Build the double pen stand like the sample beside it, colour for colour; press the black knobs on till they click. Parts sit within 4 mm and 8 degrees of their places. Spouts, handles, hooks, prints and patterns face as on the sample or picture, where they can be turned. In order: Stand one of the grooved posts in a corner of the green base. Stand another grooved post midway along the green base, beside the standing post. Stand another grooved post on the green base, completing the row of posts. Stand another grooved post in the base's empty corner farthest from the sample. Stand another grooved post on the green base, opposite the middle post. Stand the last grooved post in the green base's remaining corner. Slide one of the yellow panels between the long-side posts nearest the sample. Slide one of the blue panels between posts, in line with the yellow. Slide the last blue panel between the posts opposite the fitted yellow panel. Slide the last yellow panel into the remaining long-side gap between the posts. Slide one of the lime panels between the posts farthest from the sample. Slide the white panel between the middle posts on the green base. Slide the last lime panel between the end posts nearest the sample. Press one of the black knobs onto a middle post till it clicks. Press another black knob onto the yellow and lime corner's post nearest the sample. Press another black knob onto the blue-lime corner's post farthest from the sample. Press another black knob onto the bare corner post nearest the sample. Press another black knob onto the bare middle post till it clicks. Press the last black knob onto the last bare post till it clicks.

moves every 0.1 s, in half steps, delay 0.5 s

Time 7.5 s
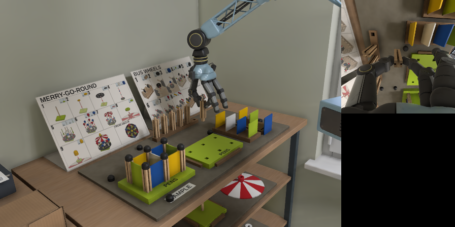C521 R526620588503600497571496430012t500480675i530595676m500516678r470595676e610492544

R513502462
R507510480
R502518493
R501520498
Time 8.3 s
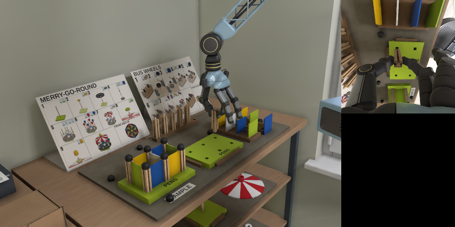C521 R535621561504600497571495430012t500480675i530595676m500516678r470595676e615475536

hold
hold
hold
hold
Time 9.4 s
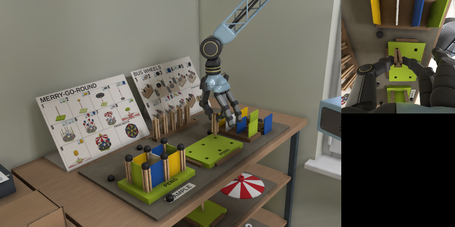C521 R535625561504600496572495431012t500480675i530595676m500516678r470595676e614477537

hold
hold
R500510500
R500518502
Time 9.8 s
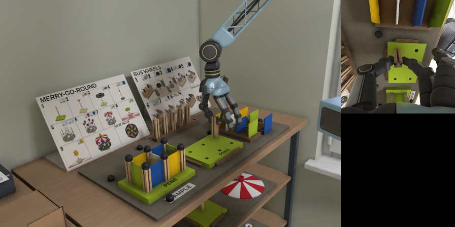C521 R535628561505600496572494431012t500480675i530595676m500516678r470595676e612479538

R502526501
R502528501
R500522500
hold
hold
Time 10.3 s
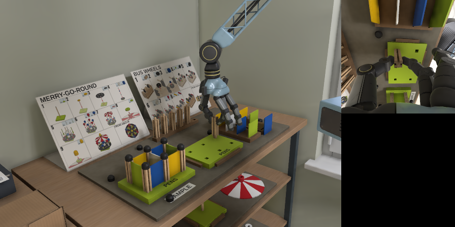C521 R535628561505600496572494431012t500481675i530595676m500516678r470595676e612480538

R502508500t500524488m500461478
R502502500t500509497m500485495
Rt500499500m500499500
Rm500501500
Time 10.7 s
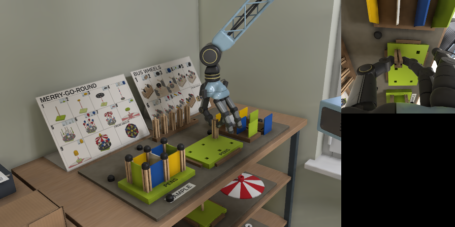C521 R535631561505600496572494431012t500481674i530595676m500516677r470595676e611482539

hold
Rt500500499
Rt500498500m500501500
R500500500t500492500i500510495m500508499r500510495
R500498500t500488501i500519489m500512500r500519489
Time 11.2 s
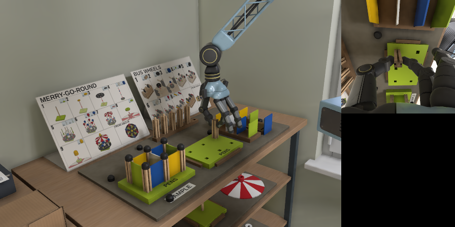C521 R535631561505600496572494431015t500479675i530595676m500517678r470595676e611481539

R500486500t500491501i500520488m500509500r500520488
R500470500t500496501i500518488r500518488
R500444500i500511492m500501500r500511492
R499424502t500501500i500508494r500508494
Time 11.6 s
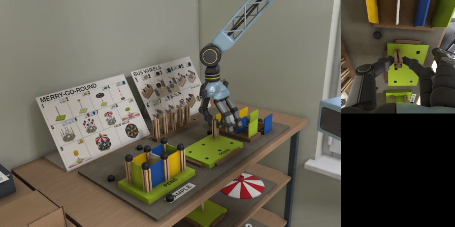C521 R535631561505600496572494431018t500478675i530595676m500519678r470595676e611482539

R492422517t500501500
R480436534
R464462561i500501499r500501499
R451484583
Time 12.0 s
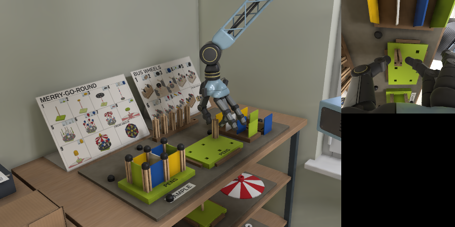C521 R535629561505600496572494431038t500468676i530616664m500529678r470616664e612480538

R444498597500500502500
R441502602
R443500601
R443502599
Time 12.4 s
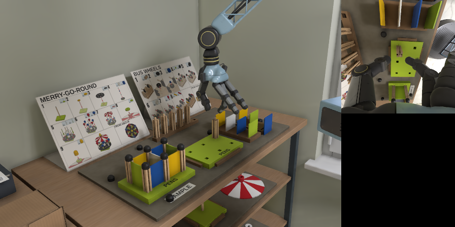C521 R534615563504600497572494431038t500469676i530624658m500529678r470624658e615473535

R446502590
R454504578
R465514558
R475532541
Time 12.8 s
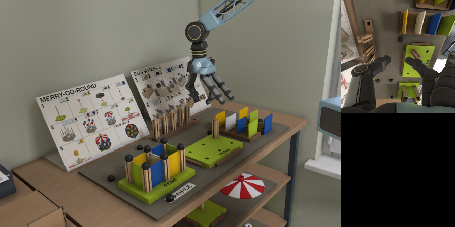C521 R522612583504600496572494431037t500469676i530625657m500529678r470625657e609485541

R485540522
R494536510
R499522502
hold
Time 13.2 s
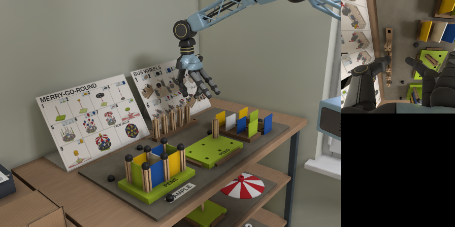C521 R512612601504600495572494431037t500469676i530625657m500529678r470625657e599501544

hold
R500500500
hold
hold
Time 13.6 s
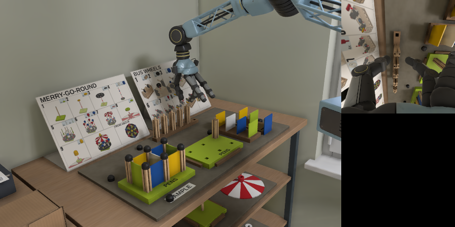C521 R508619607504600496572494431037t500469676i530625657m500529678r470625657e593511544

hold
R502518501500502500500m500499500
R504536501500504500500t500504500m500496500
R502550501t500505500m500495500
R502546500m500495500
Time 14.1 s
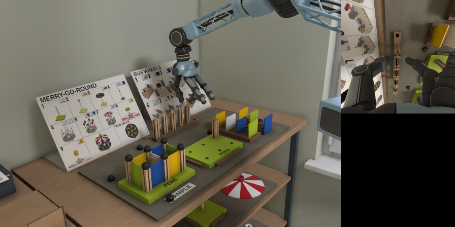C521 R508620607504600496572495431037t500469676i530625657m500529678r470625657e593512544

R500534500t500505500m500495500
R500520500t500504500m500495500e501518506
R500510500t500504500m500495500
Rt500504500m500495500
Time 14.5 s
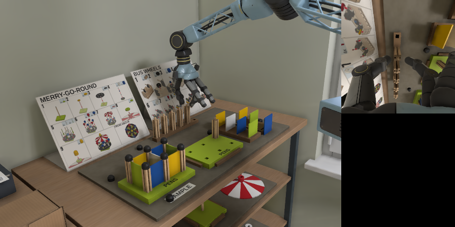C521 R509625608504600496571495430034t500470676i530625657m500527678r470625657e593514545

Rt500504500m500495500
Rt500504500m500495500
R500500500t500511496i500497503m500482492r500497503
Rt500523489i500493506m500464480r500493506
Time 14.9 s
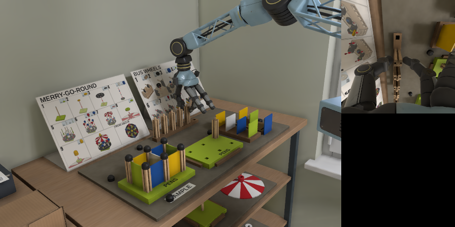C521 R508631608504600496571495430024t500475676i530625657m500522678r470625657e592519546

Rt500533482i500493506m500452468r500493506
Ri500492506r500492506
R500496500t500532483i500492506m500452469r500492506
R500482500i500492506r500492506
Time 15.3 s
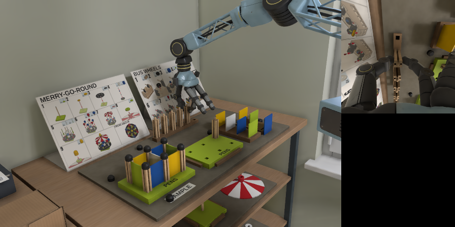C521 R509631608504600496571495430016t500478676i530625657m500518679r470625657e592519546

R500462500i500492505r500492505
R501432498i500492505r500492505
R504410491i500493504r500493504
R508404473i500493504r500493504
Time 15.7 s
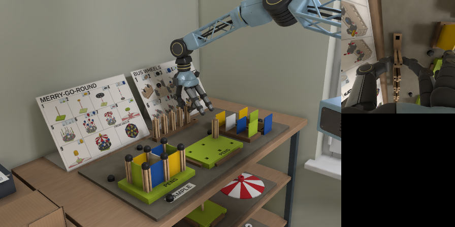C521 R509631608504600496571495430013t500481675i530616664m500516677r470616664e592519546

R512416450
R518444423i500495502r500495502
R521470404
R522490393i500496501r500496501
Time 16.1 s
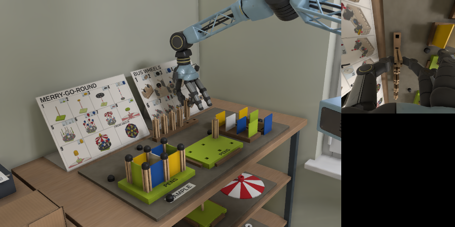C521 R509624607503600496571495430012t500481675i530607670m500516677r470607670e593514545

R522498391i500496502r500496502
R522502391
R524502393e523446478
R522502393
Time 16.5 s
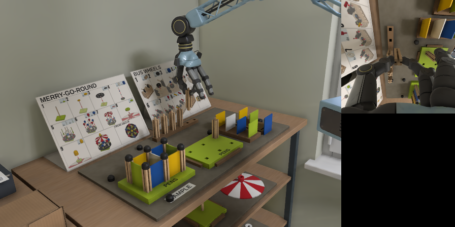C521 R511607595503600497571496430012t500481674i530599675m500516677r470599675e600496542

R520508398
R517528411
R514548426
R511562448
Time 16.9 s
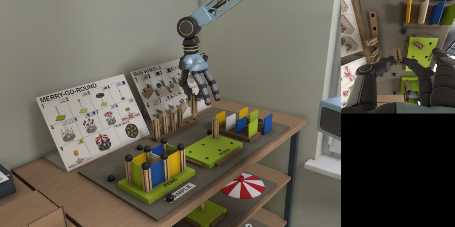C521 R516606573503600498571496430012t500481674i530595676m500516677r470595676e605481537

R508564465
R504550483
R502532491
R501516498
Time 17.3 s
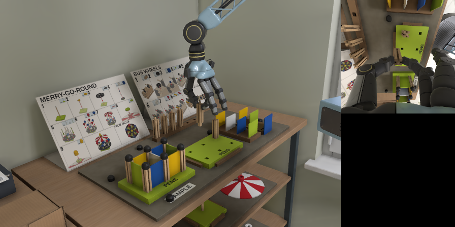C521 R520610553504600497571496430012t500481674i530594677m500516677r470594677e607472531

R502510500
R500506502
R500504502
hold
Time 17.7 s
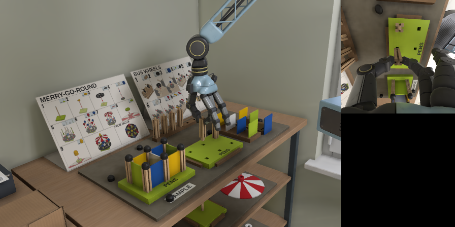C521 R521621547504600497571495430012t500481674i530594677m500516677r470594677e603475532

hold
hold
hold
hold
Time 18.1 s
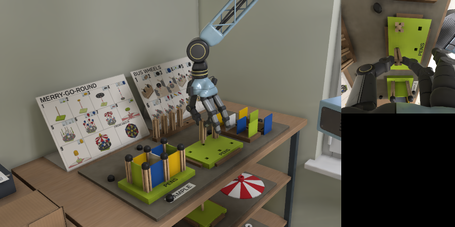C521 R521624547504600497571495430012t500481674i530594677m500516677r470594677e603476533

R500498502496498499500
R503498503494496500500
R503504503494496500500
R500508498
R495510495500500500500
R497510497
hold
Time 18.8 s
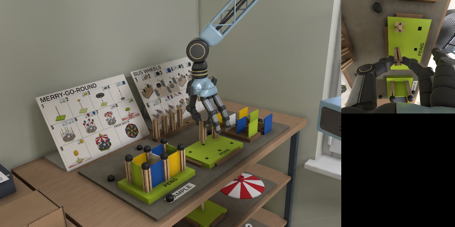C521 R521623547504600495572493431012t500481674i530594677m500516677r470594677e603477533

hold
hold
R500510500
R500518502
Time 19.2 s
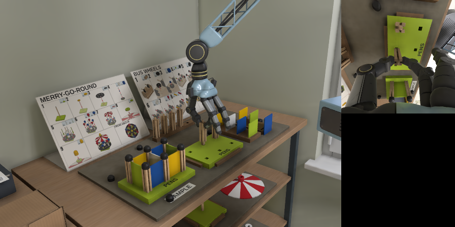C521 R521625547504600493573492432012t500481674i530594677m500516677r470594677e603479535

R500524502
R502526500
R502522500
hold
hold
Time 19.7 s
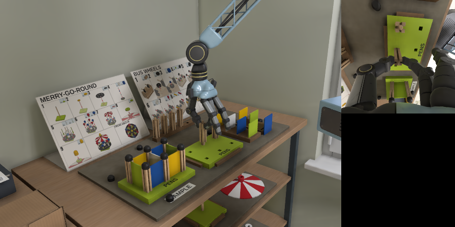C521 R521626547504600493572492432012t500481674i530594677m500516677r470594677e603480535

R502506501t500524489m500462479
R502502501t500508497m500486495
Rt500499500m500499500
Rm500499500
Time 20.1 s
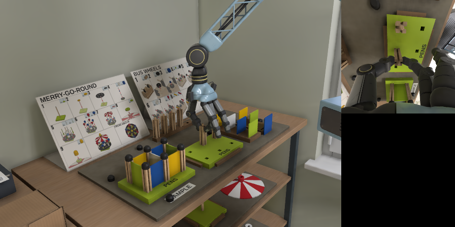C521 R521629547504600493573492432012t500481674i530594677m500517677r470594677e602482536

Rm500500499
Rt500500499
Rt500498500m500502500
R500496500t500492500i500510495m500508500r500510495
R500486500t500488501i500517491m500511500r500517491
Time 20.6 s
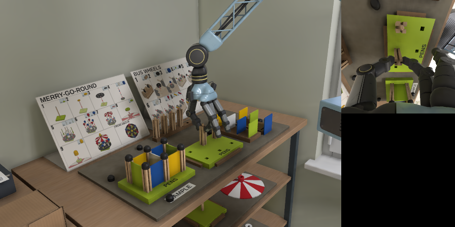C521 R521629547504600493573492432015t500480674i530594677m500518678r470594677e602482536

R500472500t500490501i500517490m500508500r500517490
R502456500t500496501i500516489r500516489
R498448500i500514490r500514490
R489456505i500511491r500511491
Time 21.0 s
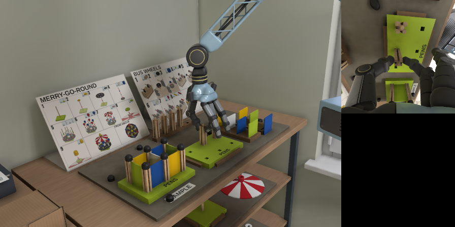C521 R521629547504600493572492432018t500478674i530594677m500520677r470594677e602482536

R476474512
R453490524i500503497r500503497
R432498534502500500500
R414500542
